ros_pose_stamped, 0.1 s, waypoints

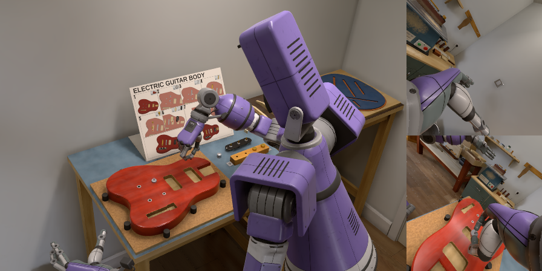R 458 -162 159, 0 -1 -100, 17 98 -1, 6, tips 17 32 106, 18 61 108, 7 45 63, -10 44 55. L 430 432 309, 72 -70 0, -69 -71 12, 96, tips 15 12 123, 21 -106 124, 4 -106 125, -13 -107 122. Base. Camera -164 978 1181, 37 -73 -58, -88 -48 5
right_pose: {position: {x: 0.4585, y: -0.1615, z: 0.1585}, orientation: {x: -0.087, y: -0.996, z: 0.004, w: 0.001}}
right_gripper: {position: 0.0058}
right_thumb: {thumb_x: 0.0166, thumb_y: 0.0323, thumb_z: 0.1059}
right_index: {index_x: 0.0179, index_y: 0.0611, index_z: 0.1080}
right_middle: {middle_x: 0.0067, middle_y: 0.0452, middle_z: 0.0631}
right_ring: {ring_x: -0.0100, ring_y: 0.0435, ring_z: 0.0555}
left_pose: {position: {x: 0.4304, y: 0.4316, z: 0.3090}, orientation: {x: 0.669, y: -0.224, z: 0.639, w: 0.305}}
left_gripper: {position: 0.0960}
left_thumb: {thumb_x: 0.0150, thumb_y: 0.0120, thumb_z: 0.1231}
left_index: {index_x: 0.0211, index_y: -0.1056, index_z: 0.1242}
left_middle: {middle_x: 0.0040, middle_y: -0.1062, middle_z: 0.1253}
left_ring: {ring_x: -0.0125, ring_y: -0.1069, ring_z: 0.1215}
base: {forward: 0.0000, left: 0.0000, turn_left: 0.000}

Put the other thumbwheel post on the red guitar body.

right_pose: {position: {x: 0.4782, y: -0.0936, z: 0.1285}, orientation: {x: 0.057, y: -0.998, z: 0.004, w: 0.001}}
right_gripper: {position: 0.0000}
right_thumb: {thumb_x: 0.0163, thumb_y: 0.0361, thumb_z: 0.1030}
right_index: {index_x: 0.0192, index_y: 0.0544, index_z: 0.1049}
right_middle: {middle_x: 0.0067, middle_y: 0.0443, middle_z: 0.0630}
right_ring: {ring_x: -0.0099, ring_y: 0.0427, ring_z: 0.0554}
left_pose: {position: {x: 0.4300, y: 0.4323, z: 0.3084}, orientation: {x: 0.667, y: -0.231, z: 0.637, w: 0.308}}
base: {forward: 0.0004, left: 0.0005, turn_left: 0.000}
